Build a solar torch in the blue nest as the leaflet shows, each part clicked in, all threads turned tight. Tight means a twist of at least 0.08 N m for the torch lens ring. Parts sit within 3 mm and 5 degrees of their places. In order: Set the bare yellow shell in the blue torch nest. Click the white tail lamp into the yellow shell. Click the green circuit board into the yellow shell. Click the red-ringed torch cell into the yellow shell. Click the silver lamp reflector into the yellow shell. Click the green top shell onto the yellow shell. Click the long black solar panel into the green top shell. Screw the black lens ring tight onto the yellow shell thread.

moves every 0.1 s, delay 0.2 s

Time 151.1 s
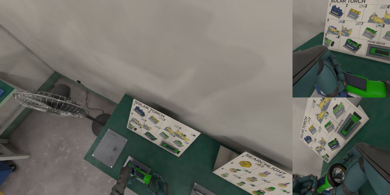C569 R506727202413502549547535581046t515505624i515589625m506543574r490540566e545633152 L482723216555584507512500401000t519461604i519446605m506456565r490458558e385631192 E506569

Rt500504500i500495500
Rt500499500i500495500
Rt500501500i500499500
Rt500505500i500496500m500500499r500500499 L499504500
Rt501511500i501492500m500500497r500500497
R500500500498500501500t501513499i501489499
R500500500493500504500i501489499m500500497r500500497e506494491
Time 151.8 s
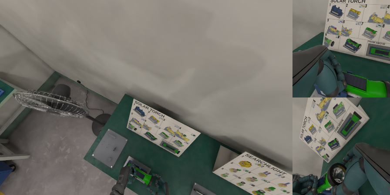C569 R506727202413502549546535581038t515509624i515582625m506544574r490540565e545633152 L482723216555584506512500401000t519461604i519446605m506456565r490458558e385631193 E506569

R500500500488500507500t501513499i500488499m500500497r500500497
R500500499486500508500m500500497
R500500499485500508500m500500497r500500497
R500500500485500508500t501512499i501488499m500500497r500501497
R500500500485500508500
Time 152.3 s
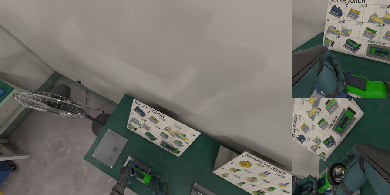C569 R506727202413501549543550575037t515511624i515581625m506544569r490540561e548630147 L482723216555584506512500401000t519461604i519446605m506456565r490458558e385631193 E506569

R501500499475500513500m500500497r500501498
R500500500463500520500
R500500500456501524500m500501497r500501498
R499499500455501525500e588506531
R499499500457500523500
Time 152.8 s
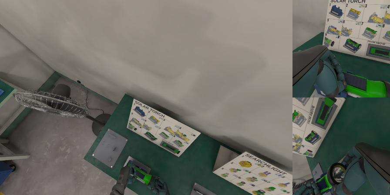C569 R506727202412501548527584547037t515511624i515581625m506544565r490542557e560624140 L482723216555584506512500401000t519461604i519446605m506456565r490458558e386631193 E506569

R500500499461500521500 L499504500
R500500499463500520500e550511566
R500500499464500520500
R500500499463500520500
R501501499462500520500e510509553
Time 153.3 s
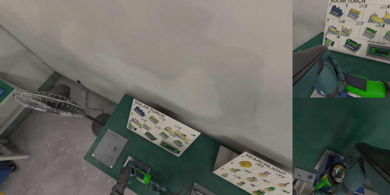C569 R505727202413501549487596476037t516511624i515582625m506545563r490542556e597629164 L482723216555584507512500401000t519461604i519446605m506456565r490458558e385631192 E506569

R501501499460499522500e497511535
R500500499457500524500e484515517
R500500500455500525500e471519505 L499505500
R500500499461500521500e466519499
R500500499477500512500
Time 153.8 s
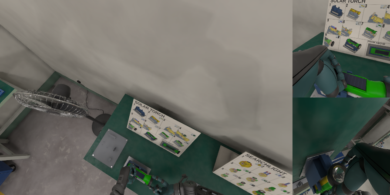C569 R506727202413501549457547423037t514511624i515581625m506545563r490542556e601634187 L482723216555584507512500401000t519461604i519447605m506456565r490458558e385631192 E506569

hold
R500500499499500501500
L499504500
hold
R500501498t500507500i501493500
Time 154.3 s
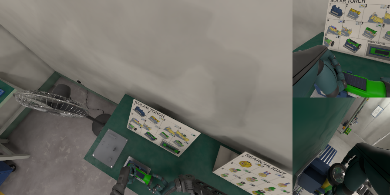C569 R506727202413501549452508413037t514511624i515581625m506545563r490542556e592639187 L482723216555584506512500401000t519461604i519447605m506456565r490458558e386631192 E506569

R500502497t500501500i500499500e496502495
R500502497507500497500t500499500i500502500e500498487
R501502497524500487500t501497500i500505500
R502501498540500479500t501495500i500508500m500500502r500499502
R501500499546500475500i500506500m500499506r500499505
R500500500547500474500r500499505
